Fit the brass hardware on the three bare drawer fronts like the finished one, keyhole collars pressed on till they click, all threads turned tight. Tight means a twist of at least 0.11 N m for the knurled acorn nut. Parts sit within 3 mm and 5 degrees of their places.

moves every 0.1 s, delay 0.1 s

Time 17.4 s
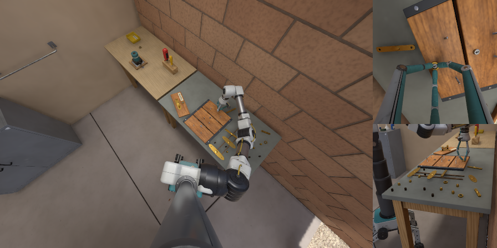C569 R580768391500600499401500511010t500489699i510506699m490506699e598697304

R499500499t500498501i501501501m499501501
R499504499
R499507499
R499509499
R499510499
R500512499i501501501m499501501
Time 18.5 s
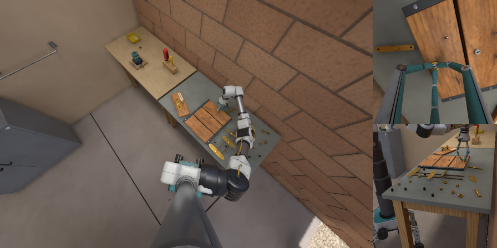C569 R581769393500600500401500511010t500487699i511506698m492505698e598697306

R499507499t500504499
R499502499
R499498499t500500499i498498500m497501501
R499494499t500495500i504502501m491505501
R499493499t500491501i508504502m488507502
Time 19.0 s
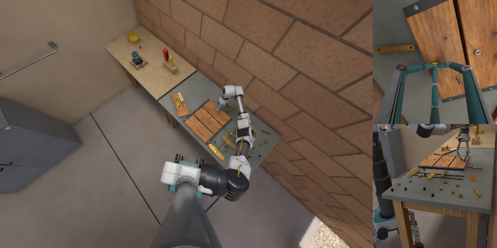C569 R580769392500600499401500511011t500487698i511507698m491505698e598697305

Rt500491501m490506501
Rm495503501
hold
hold
hold
R503495495500499500500t500496500i504503500m496502500
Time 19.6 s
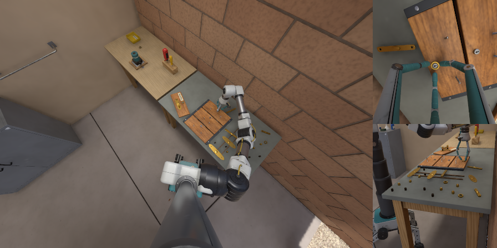C569 R580768392500600499401500511031t500478699i518511700m481511700e598697304

R510492490500498500500
R521489482500497500500
R531489473501495500500
R544490463500494500500
R554492455500492500500
